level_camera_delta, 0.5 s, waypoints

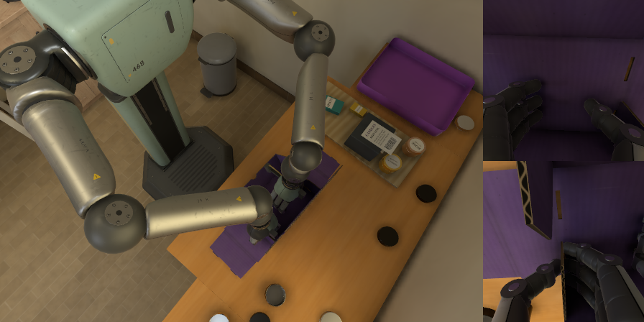R 75 927 116, 14 98 -12, 68 -1 73, 0, tips 0 -9 143, 23 7 146, 0 6 146, -23 6 145. L 154 935 236, 4 100 -8, 72 2 69, 56, tips 0 37 145, 23 -37 146, 0 -36 147, -23 -36 147. Base. Camera 957, 0 93 36, 100 0 0

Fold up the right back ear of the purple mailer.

R500517499501500501500t500516492i500490496m500490496r500494497 L499519501501499497499t500501501i500483503m500500500r500499500 B500500500
